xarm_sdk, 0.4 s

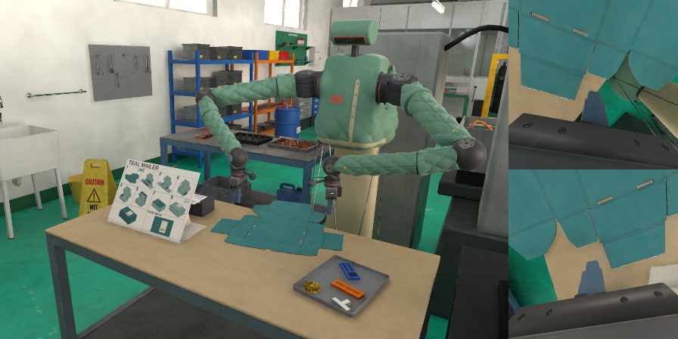R 606 -335 90, 0 0 -100, 99 14 0, 0. L 501 77 91, -1 0 -100, -94 -35 1, 0. Base. Camera 2020 574 745, -83 -48 -29, -51 86 2
right.set_servo_cartesian([606.2, -334.8, 90.4, 179.8, -0.1, 98.0])
right.set_gripper_position(0)
left.set_servo_cartesian([501.2, 76.9, 90.7, 179.7, 0.4, -69.7])
left.set_gripper_position(0)
base.move(0.0, 0.0, 0.0)

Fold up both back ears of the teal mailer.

right.set_servo_cartesian([601.4, -333.2, 31.3, 179.9, -0.2, 98.5])
left.set_servo_cartesian([495.5, 76.6, 31.4, 179.7, 0.2, -69.7])
left.set_gripper_position(1)
base.move(0.1, 0.0, 0.0)
